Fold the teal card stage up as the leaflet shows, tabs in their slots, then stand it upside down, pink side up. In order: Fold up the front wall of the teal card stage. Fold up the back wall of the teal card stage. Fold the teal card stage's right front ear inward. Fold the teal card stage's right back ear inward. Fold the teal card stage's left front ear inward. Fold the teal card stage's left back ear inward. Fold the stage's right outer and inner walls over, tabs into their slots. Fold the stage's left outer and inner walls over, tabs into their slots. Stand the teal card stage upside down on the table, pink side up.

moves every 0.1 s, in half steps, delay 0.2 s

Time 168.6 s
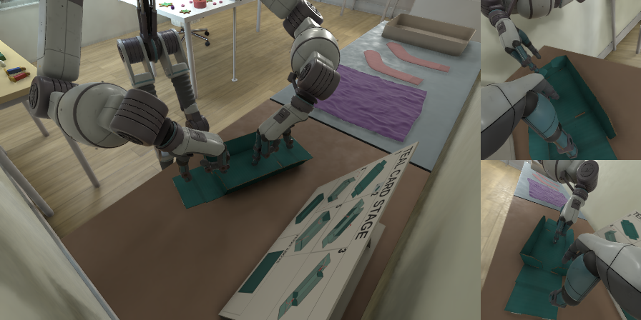C545 R481630368499600504595500530049t521510653i521606655m508554593e371607414 L528640399505600503586494551076t522509653i522380656m509446593e560585518

R506556520 L517458551500498504500t500490499
R503560506 L518474565501496506500t500490500i500505499
R500552500500500498500 L526490580503496506500t500496500i500503500
R500538500 L526498588503496506500t500496500i500503500e527490590
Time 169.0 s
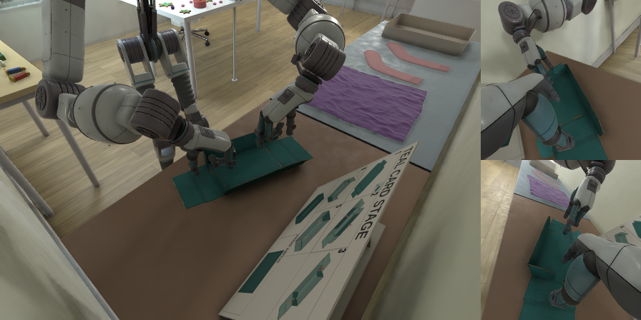C545 R484638377499600504596500528049t521510653i521606655m508554593e369613420 L530630407504600503585495552058t522496653i521388655m509446593e564582523

R500520500 L527500592503496508500t500498500e525486594
L527500590501496508500t500490500i501509500m500500498
L523502574503496506500t500499500i500501500m499500500
L519502554502496504500t500497500i500502500m500500501
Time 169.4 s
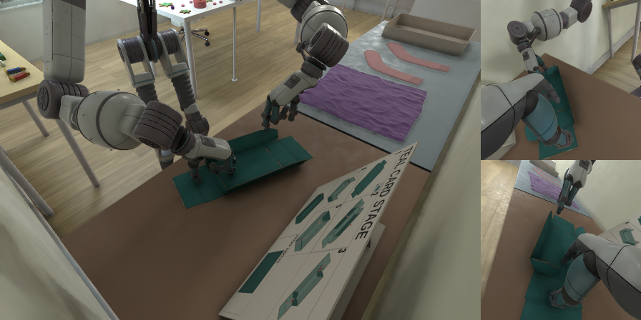C545 R484644376500600503596499528050t521510653i521606655m508554593e369614423 L535628425500600504584498555051t522491653i522392655m509446592e569580541

L511500527t500503500i500498500
Rt501500501i501500500 Li500499500
L500502498
hold
